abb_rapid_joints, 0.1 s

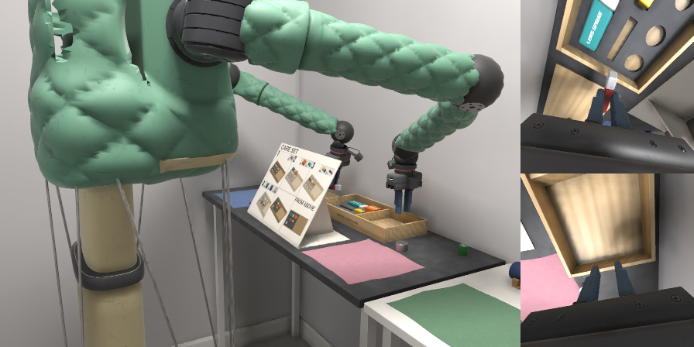R joints 79 19 -109 83 81 -66 -23, 805 24 95, 0 0 -100, 100 1 0, 26. L joints 76 51 -103 91 73 -76 -26, 785 392 106, -4 19 -98, -95 -30 -2, 13. Torso joints 926. Base. Camera -245 -1088 537, 42 88 -21, 90 -44 -1
T_ROB_R: MoveAbsJ [79.1,19.0,-109.0,82.7,81.3,-66.2,-23.3], vmax, fine, tool0;
T_ROB_R: g_MoveTo 25.7;
T_ROB_L: MoveAbsJ [75.8,50.6,-103.1,91.2,72.6,-75.5,-26.0], vmax, fine, tool0;
T_ROB_L: g_MoveTo 12.7;
Set_torso [926.0];
Set_base [0.0,0.0,0.0];

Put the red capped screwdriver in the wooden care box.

T_ROB_R: MoveAbsJ [79.2,19.0,-109.0,82.8,81.3,-66.3,-23.3], vmax, fine, tool0;
T_ROB_L: MoveAbsJ [76.4,46.2,-104.6,90.6,70.7,-75.9,-32.5], vmax, fine, tool0;
T_ROB_L: g_MoveTo 0.0;
